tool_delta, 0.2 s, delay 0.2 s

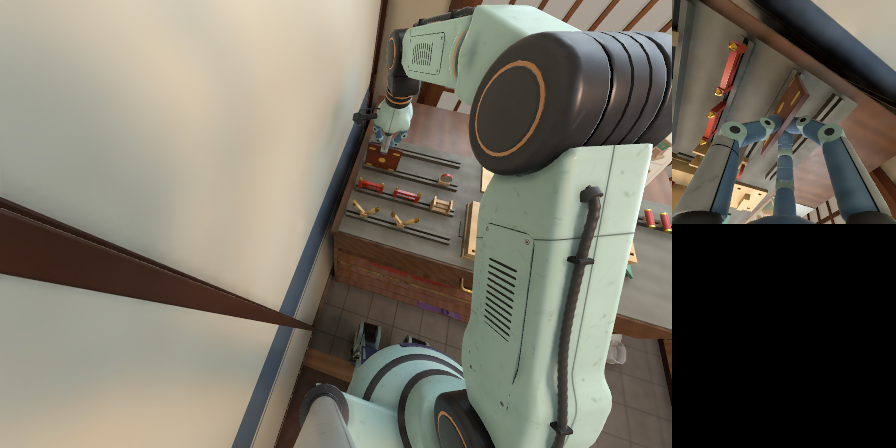R 140 531 483, 0 100 0, 31 0 95, 2, tips 0 -11 146, 6 5 145, -6 5 144. Base. Camera 641, 0 91 42, 100 0 0

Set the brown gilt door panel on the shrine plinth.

R470490470500500500498t500516491i488486490m510487491 B500500500
